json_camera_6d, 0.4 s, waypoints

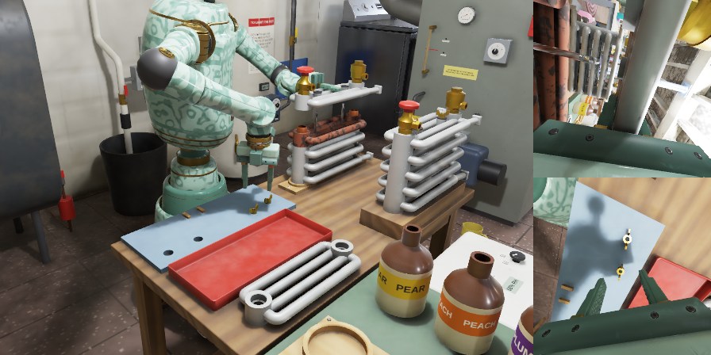R -26 20 1229, -3 91 42, 99 9 -13, 58. L 229 -274 1429, 70 29 -66, 1 -92 -39, 23. Base. Camera 631, 2 -91 -42
{"right": {"position": [-0.026, 0.020, 1.229], "rotation": [0.157, -0.409, 0.899, 0.987, 0.093, -0.130], "gripper": 0.058}, "left": {"position": [0.229, -0.274, 1.429], "rotation": [0.716, -0.263, 0.646, 0.015, -0.921, -0.390], "gripper": 0.023}, "base": [0.000, 0.000, 0.000]}

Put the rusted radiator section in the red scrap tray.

{"right": {"position": [0.044, -0.114, 1.276], "rotation": [0.368, -0.384, 0.847, 0.930, 0.173, -0.325], "gripper": 0.058}, "left": {"position": [0.255, -0.349, 1.549], "rotation": [0.715, -0.264, 0.647, 0.004, -0.924, -0.382], "gripper": 0.000}, "base": [0.000, 0.000, 0.000]}
